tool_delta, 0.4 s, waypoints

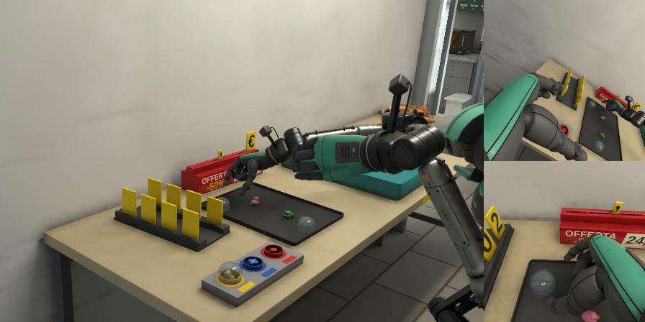R 8 564 1431, -48 81 -34, -59 -2 81, 44, tips 15 7 124, 15 87 125, 6 44 74, -10 40 66, -22 39 60. L 176 290 919, 7 43 90, 100 -5 -5, 96, tips 15 12 123, 21 -106 124, 4 -106 125, -13 -107 122, -28 -104 102. Base. Camera 1480, 2 32 95, 100 -5 0

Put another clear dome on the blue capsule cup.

R515499543502500500501t500500500i500500500m500500500r500500500l500499499 L500500500 B500500500
